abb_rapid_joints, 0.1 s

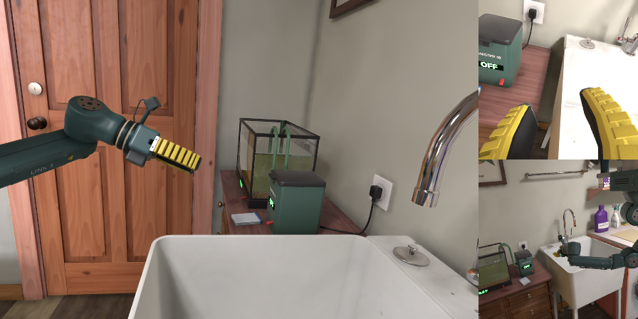R joints -59 -42 73 67 -61 -67 42, 387 231 249, 92 -2 -39, 17 -89 43, 47. Torso joints 558. Base. Camera 403 -359 426, 13 96 -26, 99 -12 7
MoveAbsJ [-59.3,-42.3,73.0,67.0,-60.6,-66.5,42.1], vmax, fine, tool0;
g_MoveTo 47.2;
Set_torso [558.5];
Set_base [0.0,0.0,0.0];

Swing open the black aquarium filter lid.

MoveAbsJ [-66.5,-34.4,65.7,56.2,-73.8,-67.6,42.0], vmax, fine, tool0;
g_MoveTo 46.4;
